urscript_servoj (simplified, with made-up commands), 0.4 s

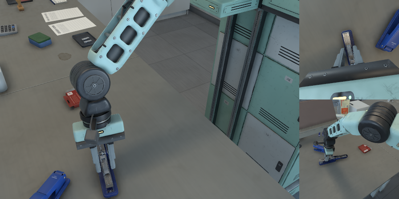R joints -31 75 -20 59 44 46 99, 837 185 49, 5 25 -97, 98 -22 0, 24. Torso joints 718. Camera 958 612 599, -39 -68 -62, -86 50 0
servoj([-0.5496, 1.3003, -0.3422, 1.0282, 0.7729, 0.8079, 1.7277])
rq_move(199)
set_torso([0.718])

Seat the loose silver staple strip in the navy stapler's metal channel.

servoj([-0.5527, 1.2653, -0.3478, 1.0487, 0.7647, 0.8244, 1.7322])
rq_move(187)
